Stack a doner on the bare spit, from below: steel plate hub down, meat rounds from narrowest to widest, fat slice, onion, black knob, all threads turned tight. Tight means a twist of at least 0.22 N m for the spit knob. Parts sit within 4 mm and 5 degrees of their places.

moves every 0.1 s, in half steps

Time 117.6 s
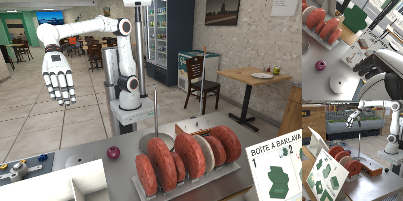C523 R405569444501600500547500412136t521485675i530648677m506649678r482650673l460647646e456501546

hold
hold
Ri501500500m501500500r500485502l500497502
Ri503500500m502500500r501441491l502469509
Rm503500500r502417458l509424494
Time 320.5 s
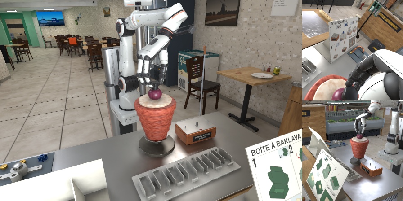C523 R504557437501600498414500449033t522537676i534591678m509592678r486560580l469559572e462502542

R500498502504584501500
R500498500504572501500
R500498500504542499500
hold
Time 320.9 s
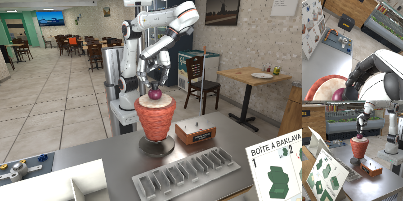C523 R504556437500600498401500490033t521538676i534591678m509592678r486560580l469559572e473505528

R500498502
hold
Rt501511498i499495499m500492497r500501499
Rt500503499i500499499m500498499r500500499
Rt500499500i500501500m500501500r500499500
Rt500499500i500501500m500501500
Rt500498500i500501500m500501500
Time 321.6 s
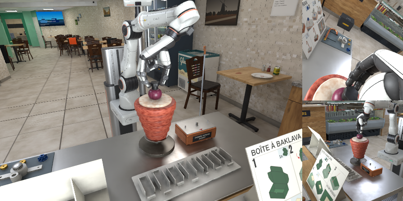C523 R504556437500600499401500489036t521536676i534593678m509594679r486560580l469559572e473505527

Rt500497500i500502500m500502500r500501500
R500498502500500500500t500494500i500507500m500508499r500499502l500499502
Rt500496500i499509500m500509499l500498505
Ri500506500m500505499r500498508
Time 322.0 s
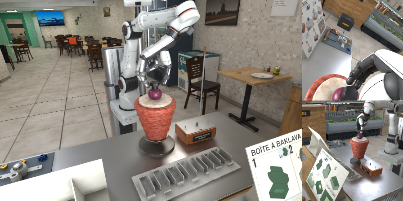C523 R504556437500600499401500489048t521531676i534600678m509602678r486559582l469558574e474505527

Ri500502500m500501500r500499506l501498507
R496500501500492500500m500499500l501500505
R496498501500464500500r500500503l500501504
R498496502500436502500l500500502
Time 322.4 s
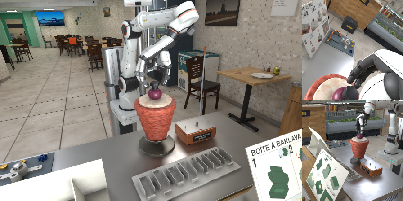C523 R504557437500600500403500478050t521531676i534602678m509602678r486558588l469557581e471504530

R497496504500420502500r500500503l500499502
R497496504498412500500r499500503
R497496504498406498500r499500503l501499501
R497496504498404498500r500500503l501499501
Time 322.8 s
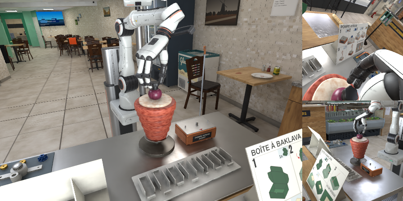C523 R504557437499600501435501424050t521531676i534602678m509602678r486557592l469556584e459501546

R498496502496408499500
R498496502494418499500
R500498502496424497500
R498498502498430498500
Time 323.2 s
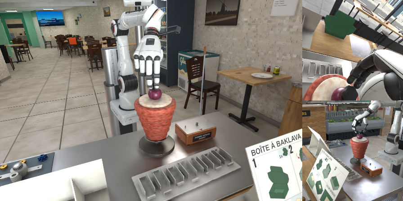C523 R504557437499600501494501400050t521531676i534602678m509602678r486557594l470555584e451502560

R498496502498438498500
R498498502498442498500
R498498500498442498500
R498500500498442498500
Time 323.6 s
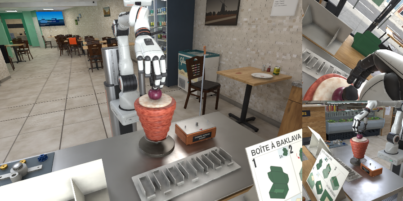C523 R504556438499600500539501408050t521531676i534602678m509602678r486557594l470555584e452503563

R498500500498442498500
R498498500500444498500
R498498500500442498500
R498500500502436498500
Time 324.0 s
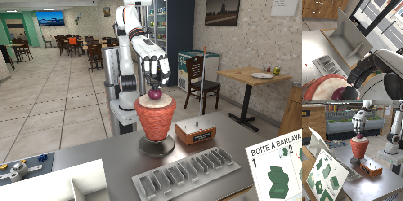C523 R504556437499600499574500433050t521531676i534602678m509602678r486557594l470555584e456502557

R498502500502432498500
R500502498502430500500
R500500500502426500500
R498500500504420501500
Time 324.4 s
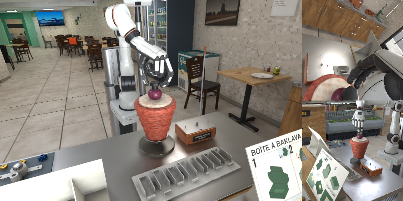C523 R504556437500600498598500480050t521531676i534602678m509602678r486557594l470555584e458502542

R498500498504418501500t501504500i500496500m500495500
R500502498504422501500
R502500500506440501500i500496500m500495500
R502500500506472501500t500503500i500496500m500495500
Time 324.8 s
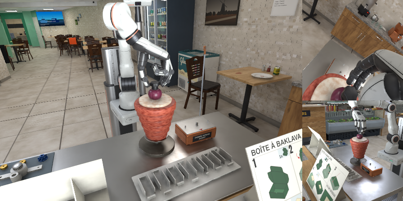C523 R504556437501600498594500534042t521534676i534598678m509597678r486557594l470555584e461505524

Ri500496500m500495500
Rt500498500i500496500m500495500
R498498502502516500500i500496500m500495500
R498498502500546500500i500496500m501500500
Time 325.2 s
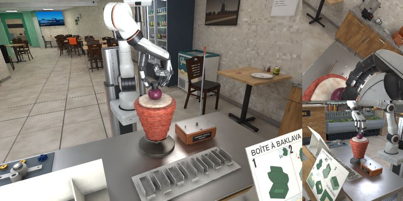C523 R504556437500600500594500533038t521533676i534593678m509592678r486557594l470555584e461505523

R497498504498572500500i500495500m500501500
R497498504498582500500t500506499i499498499m500496498r500500499
R496498501496582499500t501513498i499496498m499492497r500500496l501501497
R496498499496578499500t501518496i499493497m500489496l501501496
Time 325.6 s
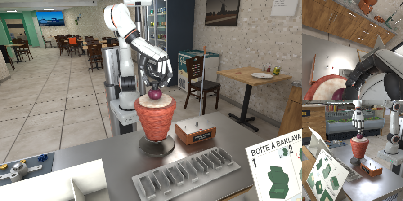C523 R504557437499600502597501477035t522536676i534591677m509592678r486557592l470556583e459502541

R496496499494572497500t501516497i499492498r500500496l501501496
R498496500494568499500m500489497r500500496l501501496
R498496502494566499500r500500496
R498496502496562499500r500501496l500501497
